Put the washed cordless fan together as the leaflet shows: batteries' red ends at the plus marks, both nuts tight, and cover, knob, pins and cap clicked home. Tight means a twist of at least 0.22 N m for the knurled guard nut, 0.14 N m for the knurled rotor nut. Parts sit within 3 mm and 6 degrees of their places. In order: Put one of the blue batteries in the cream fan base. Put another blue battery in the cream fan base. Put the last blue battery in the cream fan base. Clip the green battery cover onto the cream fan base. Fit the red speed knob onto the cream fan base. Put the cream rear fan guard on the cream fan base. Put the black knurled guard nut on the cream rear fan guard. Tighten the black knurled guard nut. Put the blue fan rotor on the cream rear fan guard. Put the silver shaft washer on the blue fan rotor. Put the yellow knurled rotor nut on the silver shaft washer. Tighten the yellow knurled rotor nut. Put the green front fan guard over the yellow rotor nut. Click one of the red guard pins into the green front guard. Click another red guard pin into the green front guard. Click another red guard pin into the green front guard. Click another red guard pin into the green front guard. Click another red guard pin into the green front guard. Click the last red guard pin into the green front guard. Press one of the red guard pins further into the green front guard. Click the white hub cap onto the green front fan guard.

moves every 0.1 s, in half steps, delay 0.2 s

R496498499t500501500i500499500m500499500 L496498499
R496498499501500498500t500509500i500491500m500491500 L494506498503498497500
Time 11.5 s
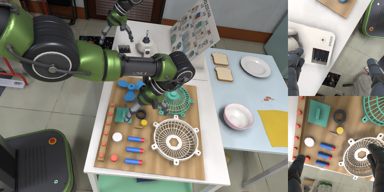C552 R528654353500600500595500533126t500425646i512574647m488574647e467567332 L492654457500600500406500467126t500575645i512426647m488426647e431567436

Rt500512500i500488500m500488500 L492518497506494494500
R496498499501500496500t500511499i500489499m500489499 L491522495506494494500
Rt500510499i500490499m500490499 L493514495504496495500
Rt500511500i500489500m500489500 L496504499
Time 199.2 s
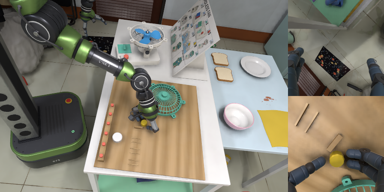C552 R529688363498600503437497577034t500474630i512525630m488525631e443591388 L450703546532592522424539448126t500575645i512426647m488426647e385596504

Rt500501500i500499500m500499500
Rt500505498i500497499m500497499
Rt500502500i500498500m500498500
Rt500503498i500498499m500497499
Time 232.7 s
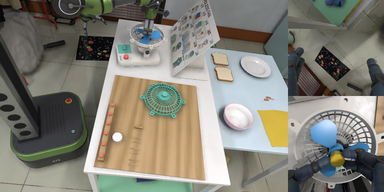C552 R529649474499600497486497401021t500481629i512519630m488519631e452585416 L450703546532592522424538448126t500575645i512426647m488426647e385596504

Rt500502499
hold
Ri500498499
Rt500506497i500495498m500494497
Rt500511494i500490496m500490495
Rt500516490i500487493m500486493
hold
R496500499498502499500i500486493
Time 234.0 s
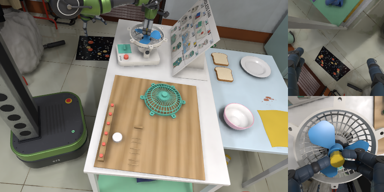C552 R529649474499600497476497403019t500482628i512518630m488519630e450586416 L450703546532592522424539448126t500575645i512426647m488426647e385596504

R496502501500544500500
R496502501498546499500
R496502501499548497500t500514492i500488494
R496502501499550497500
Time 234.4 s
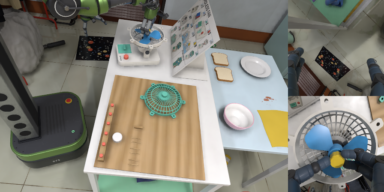C552 R529649473497600497454496412019t500482628i512517630m488519630e448587415 L450703546532592522424539448126t500575645i512426647m488426647e385596504

R496502501501546498500
R496502501501534498500
R495502502501522498500
hold
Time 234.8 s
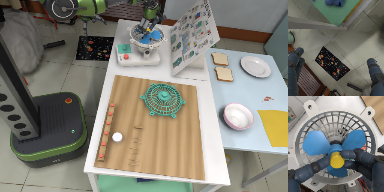C552 R530649473497600498433497426018t500482628i512516629m488520631e446588415 L450703546532592522424539448126t500575645i512426647m488426647e385596504

Rt500513493i500490495
hold
hold
Rt500507497i500495498m500492497
Rt500501500i500499500m500499500
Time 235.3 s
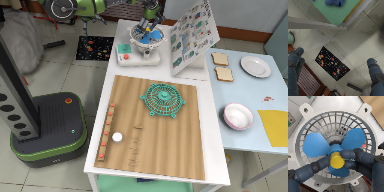C552 R530649473497600498430497429019t500482628i512516629m488520631e446588415 L450703546532592522424539448126t500575645i512426647m488426647e385596504

Rt500498500i500501500m500501500
Rt500497500i500502500m500503500
Rt500496500i500503500m500505500
R496500499498500499500t500493500i500507500m500507500
Ri500508500m500504500
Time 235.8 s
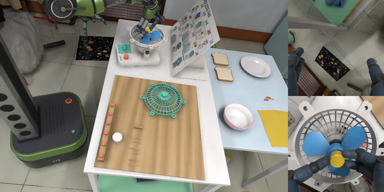C552 R529650474497600499429497430025t500479629i512520630m488522631e445588415 L450703546532592522424539448126t500575645i512426647m488426647e385596504

Rt500496501
Rt500498501i500502500
hold
R499490497
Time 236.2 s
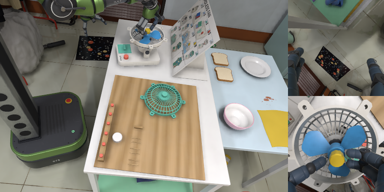C552 R529650474497600498429497430036t500473629i512527630m488526631e445588415 L450703546532592522424539448126t500575645i512426647m488426647e385596504

R499478497
R501466492
R505460480
R511464457500502500500
R520474431
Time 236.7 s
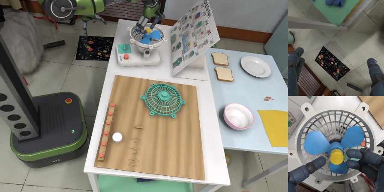C552 R529646473497600498429497430036t500473630i512527630m488526631e445588415 L450703546532592522424538448126t500575645i512426647m488426647e385596504

R527488404499504502500
R532502384497506501500
R535516377
R536526373498506499500
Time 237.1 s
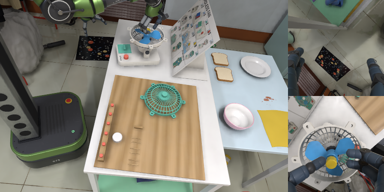C552 R533642461497600498428497431036t500473630i512527630m488526631e445590410 L450703546532592522424539448126t500575645i512426647m488426647e385596504

R535534375500508500500
R535540377500508500500
R535544377500508500500
R535546377497508501500
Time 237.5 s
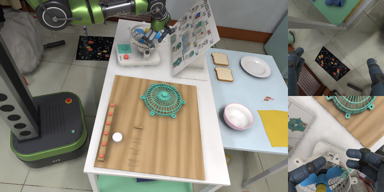C552 R539647440497600498425496434036t500473630i512527630m488526631e445590403 L450703546532592522424539448126t500575645i512426647m488426647e385596504

R536548379498508499500
R535548381498508499500
R534548385
R529544392500506500500
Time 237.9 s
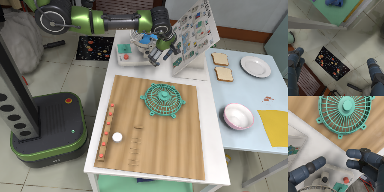C552 R545655419496600498422495437036t500473630i512527630m488526631e449589398 L450703546532592522424539448126t500575645i512426647m488426647e385596504

R524540409
R519536426
R513534450498502499500
R505532472
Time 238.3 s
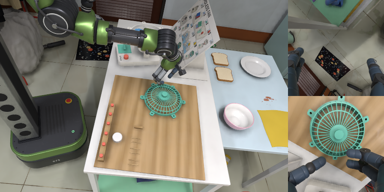C552 R550663402495600498420495440036t500473630i512527630m488526631e455587392 L450703546532592522424539448126t500575645i512426647m488426647e385596504

R500524489
R499514497
hold
hold
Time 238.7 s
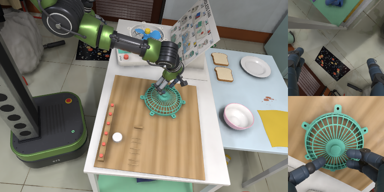C552 R552669396495600497420495440036t500473630i512527630m488526631e458585391 L450703546532592522424539448126t500575645i512426647m488426647e385596504

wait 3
R497498501
R497498503
hold
hold
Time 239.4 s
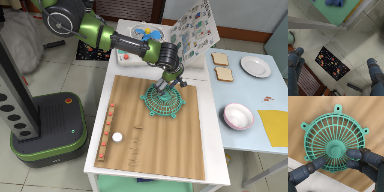C552 R552669397496600497420495440036t500473630i512527630m488526631e458585391 L450703546532592522424539448126t500575645i512426647m488426647e385596504

hold
R498508499
R499520497
R501530498
R501534498
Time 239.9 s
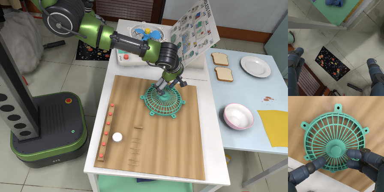C552 R552670397496600497420495440036t500473630i512527630m488526631e458585391 L450703546532592522424539448126t500575645i512426647m488426647e385596504

R500532500
R498528499
R498518499
hold
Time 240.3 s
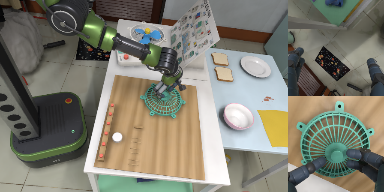C552 R552676396495600497420495440036t500473630i512527630m488526631e462582391 L450703546532592522424539448126t500575645i512426647m488426647e385596504

hold
hold
hold
Rt500509500i500492501m500491500
Rt500502499i500499500m500498499
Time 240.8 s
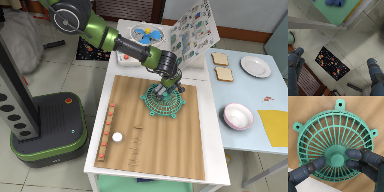C552 R552678396496600497420495440036t500473630i512527630m488526631e463582391 L450703546532592522424539448126t500575645i512426647m488426647e385596504

Rt500508496i500495498m500494497
Rt500513493i500490496m500490496
Rt500516492i500487495m500488495
Rm500489496
